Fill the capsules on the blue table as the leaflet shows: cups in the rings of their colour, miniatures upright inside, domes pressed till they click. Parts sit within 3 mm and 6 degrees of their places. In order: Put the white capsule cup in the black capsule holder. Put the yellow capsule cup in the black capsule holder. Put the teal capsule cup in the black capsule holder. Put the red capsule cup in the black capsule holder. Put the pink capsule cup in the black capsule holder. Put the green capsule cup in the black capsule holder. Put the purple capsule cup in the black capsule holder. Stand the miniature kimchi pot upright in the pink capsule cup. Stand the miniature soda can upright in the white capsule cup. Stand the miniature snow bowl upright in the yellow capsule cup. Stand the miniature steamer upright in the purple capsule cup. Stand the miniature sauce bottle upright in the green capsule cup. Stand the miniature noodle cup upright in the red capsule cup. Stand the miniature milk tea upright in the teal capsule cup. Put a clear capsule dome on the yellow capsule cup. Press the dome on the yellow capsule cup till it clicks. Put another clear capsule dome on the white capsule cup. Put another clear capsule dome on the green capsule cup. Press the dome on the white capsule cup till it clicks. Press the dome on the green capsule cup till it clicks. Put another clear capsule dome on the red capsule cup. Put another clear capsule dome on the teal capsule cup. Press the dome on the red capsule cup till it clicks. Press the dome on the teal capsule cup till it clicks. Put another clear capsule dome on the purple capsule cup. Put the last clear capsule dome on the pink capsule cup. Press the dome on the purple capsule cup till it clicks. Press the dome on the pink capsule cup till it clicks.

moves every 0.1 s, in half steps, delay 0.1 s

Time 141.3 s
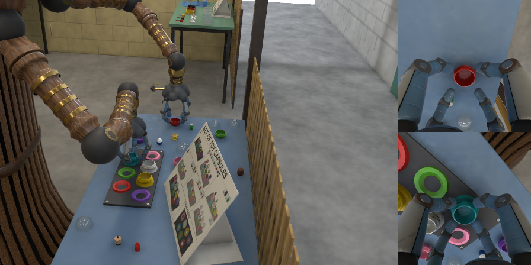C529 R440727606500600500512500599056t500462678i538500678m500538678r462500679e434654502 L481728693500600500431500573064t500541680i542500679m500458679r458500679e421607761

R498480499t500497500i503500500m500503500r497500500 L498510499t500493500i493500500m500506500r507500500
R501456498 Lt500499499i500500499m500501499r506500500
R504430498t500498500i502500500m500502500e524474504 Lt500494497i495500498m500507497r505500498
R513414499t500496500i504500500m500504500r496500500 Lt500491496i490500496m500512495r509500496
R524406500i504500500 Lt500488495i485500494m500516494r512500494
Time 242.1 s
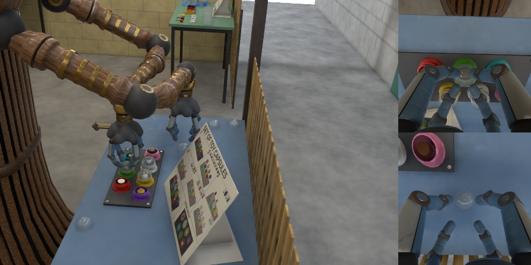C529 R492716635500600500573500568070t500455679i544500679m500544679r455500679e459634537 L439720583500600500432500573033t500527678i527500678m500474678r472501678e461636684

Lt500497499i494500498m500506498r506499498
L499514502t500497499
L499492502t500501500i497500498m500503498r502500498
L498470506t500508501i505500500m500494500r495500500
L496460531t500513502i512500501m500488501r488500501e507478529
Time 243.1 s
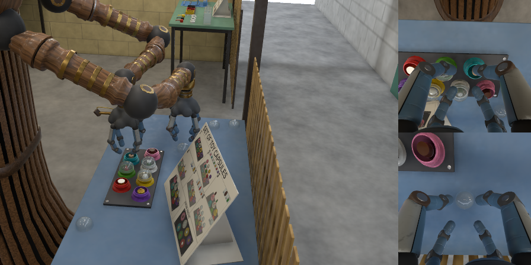C529 R492716635500600500573500568070t500455679i544500679m500544679r455500679e459634537 L437712604500600499432501573062t500542679i541500679m500460679r460500679e457629708

L490502605e460472604
L490502605e454468602
L493504605e448464600
R498502499 L493504605e443458597
R499518497 L495502606e438452593
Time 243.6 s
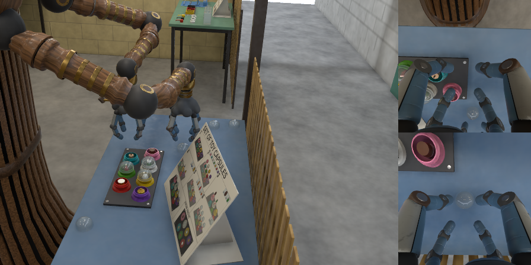C529 R492716635500600500573500568070t500455679i544500679m500544679r455500679e459634537 L436713634500600499432501573069t500544679i544500679m500456679r455500679e443620738

R499536497 L500502605e434446588
R498548499 L511502603e430442583
R498552499t500504500i497500500m500497500r503500500 L523500601e434436571
R498544499t500509500i492500500m500491500r508500500 L535498597
R499528497t500513500i488500500m500488500r512500500 L547496591
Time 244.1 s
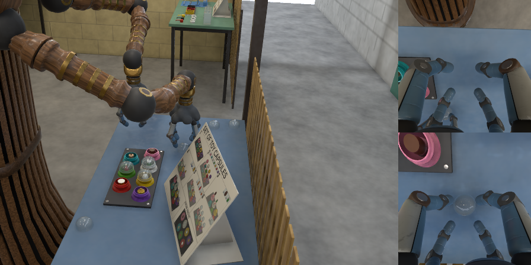C529 R493727635499600500573501568066t500458679i543500679m500543679r457500679e456639539 L439713663500600499432500573069t500544679i544500679m500456679r455500679e424603760

R498514499t500513500i488500500m500487500r512500500 L560496583
R497506498t500506500i488500500m500489500r512500500 L572494572
Rt500502498i497500498m500496498r502500498 L583492560e501456503
Rt500506496i493500496m501492495r505500496 L591492548
Rt500509495i489500494m501488493r510500494 L597490536
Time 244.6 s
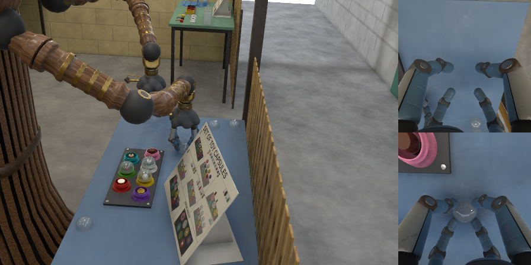C529 R493730635500600500573500568048t500467680i534500680m499534680r466500679e456640539 L459711684500600500432500573069t500544679i544500679m500456679r455500679e419590765

Rt500509496m501487494 L599488525
Ri489500495 L601488516e539494476
Rm501488495 L601488512e546496469
R498486499 L602488507e548500465
R496468495 L603488506e547508464
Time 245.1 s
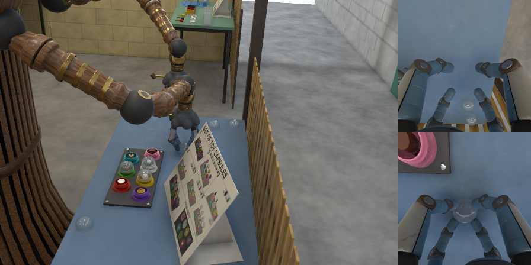C529 R493730635500600500573500568046t500468679i534500679m500533679r467500678e456640539 L488708690499600500432500573069t500544679i544500679m500455679r455500679e429589758

R489442485 L603488506e545510463
R476424471500498500500 L603488506e548510458
R462426449 L602492507e548516455
R449440430500498500500 L603492506e547518453
R441454420 L603496506e549518447
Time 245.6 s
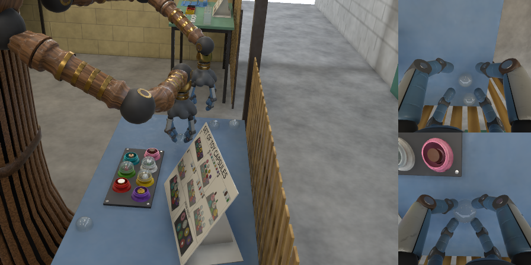C529 R487713627501600500572499569046t500468679i534500679m500533679r467500678e456635524 L518706692499600499432500573069t500544679i544500679m500455679r455500679e442592746

R437468415499498502500 L603500506e553524437
R436476414498498503500 L602506507e553530430
R434482413498498503500 L599516508e555536421
R432486412 L586532506
R432484412499498502500e456494416 L568540503
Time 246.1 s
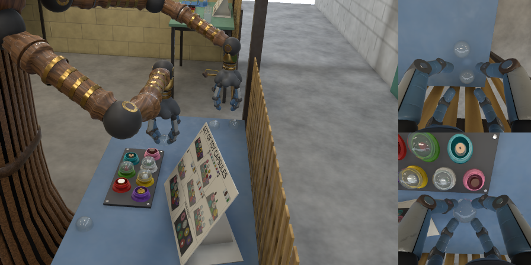C529 R469705603501600501571499571046t500468679i534500679m500533679r467500678e446635499 L546708694498600499432500573069t500544679i544500679m500455679r455500679e457602726

R432484412e452488415 L538538502
R432486412498498503500e446488416 L513530502
R432490412498496503500e440488417 L501516503
R434496413e435486418
R434508413e427488423
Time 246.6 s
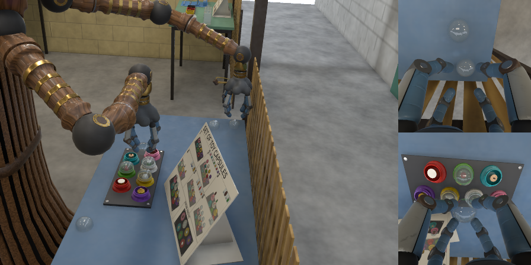C529 R451701579501600501569499572046t500468679i534500679m500533679r467500678e429632474 L554716695499600499432500573069t500544679i544500679m500455679r455500679e460607719

R436524417499498502500e421490428
R447550432e428496443
R461568451499498502500e442506465
R478566472
R490552490
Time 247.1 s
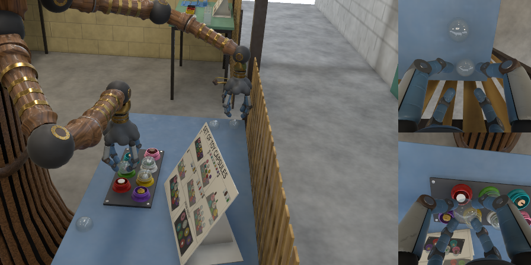C529 R438713561501600500568499573046t500468679i534500679m500533679r467500678e411632461 L554716695500600500432500573069t500544679i544500679m500455679r455500679e460607719

R497534498499500502500
R498520499
hold
R497502501
hold
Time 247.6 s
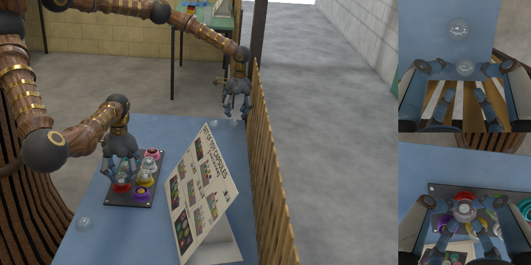C529 R437720561500600500568500573046t500468679i534500679m500533679r467500678e410634461 L554716695500600500432500573069t500544679i544500679m500455679r455500679e460607719

hold
hold
hold
R499500502
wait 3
R498504499 L499518502
R497508498t500506497i491500496m501491496r507500497 L501538503
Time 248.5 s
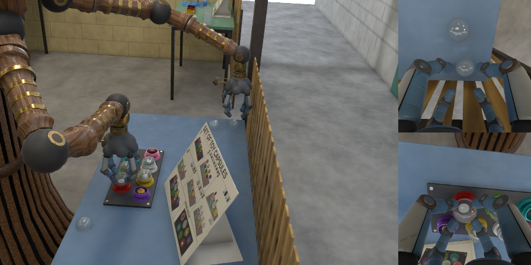C529 R437720561500600500568500573046t500468679i534500679m500533679r467500678e411634462 L554716695500600500432500573069t500544679i544500679m500455679r455500679e460608718

R497510501t500502499i497500499m500497499r502500499 L499550502
R497508501t500499500i501500500m500501500r499500500 L499552502t500497500i497500500m500503500r503500500
R497506501t500499500i501500500m500501500r499500500 L498542499t500491500i492500500m500509500r508500500
Rt500498500i502500500m500502500r498500500 L498528499t500487500i488500500m500513500r512500500
R497502501t500498500i502500500m500502500r498500500 L498514499t500487500i488500500m500513500r512500500
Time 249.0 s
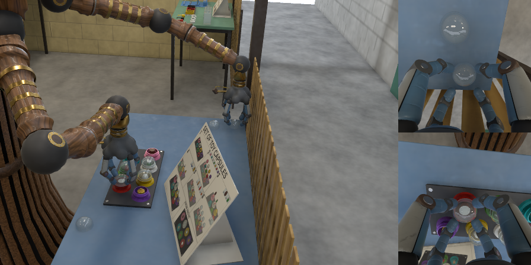C529 R437722561500600500568500573050t500466679i536500679m500535679r465500678e410635462 L554729695500600500432500573058t500538679i540500679m500461679r460500679e460617712

R497500501t500495500i504500500m500504500r495500500 L498506499t500494500i488500500r512500500
R499492502r496500500 Lt500498498i498500499m500504498r502500499
R500482500t500503500i497500500m500496500r502500501 Lt500495496i493500495m500508495r505500496
R500482500t500511500i490500500m500489500r510500501 Lt500491495i489500493m500512493r509500494
R499486502t500511500i488500500m500489500r512500500 Lm500512494r510500495
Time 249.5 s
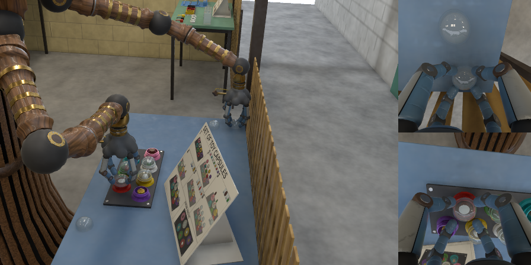C529 R437719561500600500568500573052t500464679i537500679m500536679r463500679e411634461 L554730695500600500432500573046t500533679i534500679m500467679r467500679e460618711

R497492501t500503499i495500498m500494498r505500498
R497496501t500502500i498500500m500497500r503500500 L497496501
R497502501t500502499i498500499m500497499r502500499 L497484501
R497508501t500505499i493500498m500493498r507500498 L496466499e500472517
R498514499t500499500i501500500m500499500r501500500 L490436493e498450535
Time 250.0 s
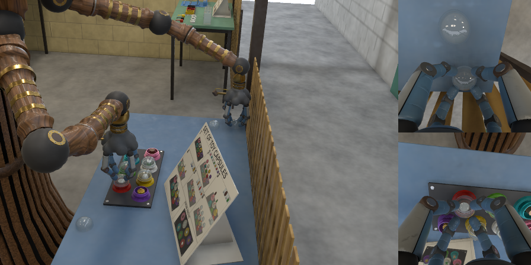C529 R437718561500600500568500573034t500473678i528500678m500526678r473500678e411634462 L554728695500600500431500573045t500532678i534500678m500467678r468500678e460614714

R498518499t500501499i498500499m500497499r503500499 L479416485e490438549
R498522499t500503498i496501498m500495498r505500498 L458416469500502500500
R497526501 L438428452499504502500
R496526499t500503499 L425450443e480452547
R497522498 L418468436499502502500e481462538
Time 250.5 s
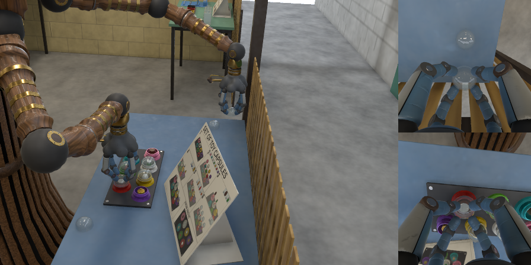C529 R438720561501600500568499573030t500474677i527499677m500524677r474499677e410635462 L544708687501600501433500574045t500532678i534500678m500467678r468500678e455597730

R497502498t500499500i499501500m500500499r501501500 L413484432499504502500i489500496m501511496r509500496e486474527
R497478498t500492501i507501501m500509501r493501501 L412492430e490482518
R497446493t500487502i513500502m500515502r487500502 L411496429498504503500e491486513
R497426483t500496501i505500501m500507502r494500501 L409498432e494490508
R498436460t500496500i506500501m500507501r493500501 L410500433499502502500e499496502
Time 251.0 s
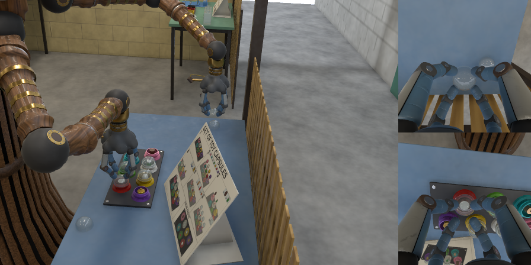C529 R437711560500600500568500573050t500464679i535500678m500534678r466500679e411630459 L520704668501600500435501576045t500532678i534500678m500467679r468500678e452591736

R499456438t500492500i508500500m500509500r491500500 L411500431499504502500e502498497
R500482430t500490500i510500500m500510500r490500500 L412500430e507498490
R499504431 L410500430501502503500e511502484
R499512448 L411500431501502503500e515502481
R499512470 L413502432499504502500e516506477
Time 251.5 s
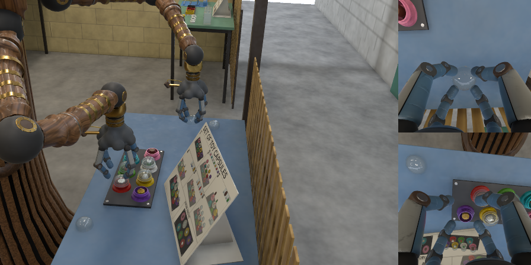C529 R438705543500600500568500573069t500455679i544500679m500544679r456500679e397619448 L496704649501600501436500577045t500532678i534500678m500467679r468500678e454590733

R499506487 L412502434e516508477
L412500434499502502500e519512469
L410502433499504502500e522520462
L413498432e524514458
L413504432499504502500
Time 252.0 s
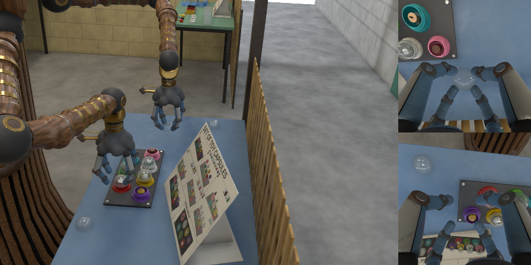C529 R438706541500600500568500573070t500455679i545500679m500545679r455500679e396618447 L471704630501600500439500579045t500532678i534500678m500467679r468500678e459593724

L413504432
R497500501 L412508434500502500500
L413516435500502500500e526536431
L420532440499504502500e522540426
L432546448e513554436
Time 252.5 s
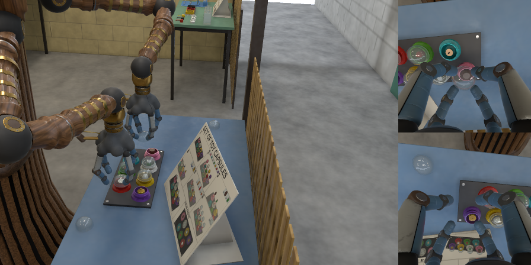C529 R437706541500600500568500573070t500455679i545500679m500545679r455500679e396618447 L448707612500600500441500581045t500532678i534500678m500467679r468500678e466603706

L457552468499502502500e504550456
L481550489
L493536500
L496520502
L499508502
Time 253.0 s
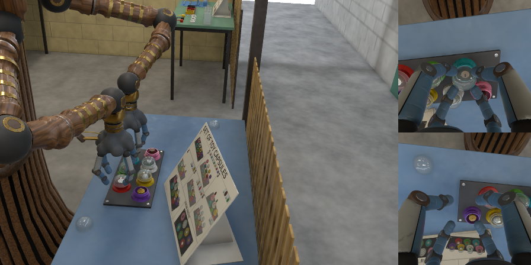C529 R438706541500600500568500573070t500455679i545500679m500545679r455500679e396618447 L440719606499600500442500581045t500532678i534500678m500467679r468500678e466613699

hold
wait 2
Li488499495m501512495r508501497
L499500502501500498500
L498500503
hold
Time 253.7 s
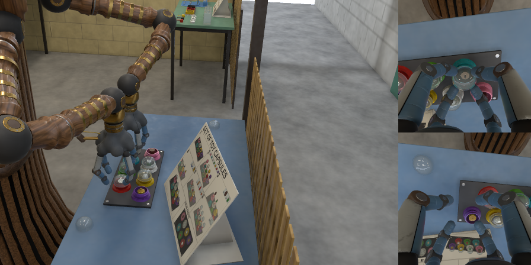C529 R438706541500600500568500573070t500455679i545500679m500545679r455500679e396618447 L440720606500600500442500581045t500532678i534500678m500467679r468500678e466613699

hold
hold
R490504490 L499504502
R479508474500502500500 L499508502t500494498i491500497m501509497r506501498
R461514451500504500500 L497508501t500498499i497500499m500503499r502500499
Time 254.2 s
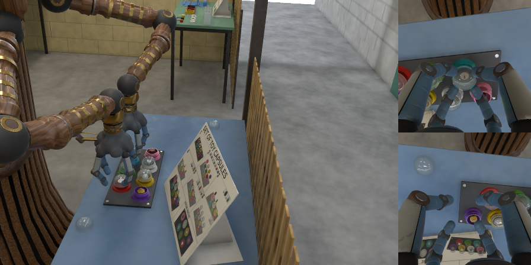C529 R436707538500600500568500573070t500455679i545500679m500545679r455500679e392618446 L440721606500600500442500581046t500532678i534500678m500467679r468500678e466613699

R447522432500504500500 L497506501t500501500i501500500m500499500r499500500
R439526419500504500500 L497506501t500501500i501500500m500499500r499500500
R438526418500504500500 Lt500502500i502500500m500498500r498500500
R441524423500504500500 L497504501t500502500i502500500m500498500r498500500
R447522432500504500500 L499500502t500505500i504500500m500496500r496500500
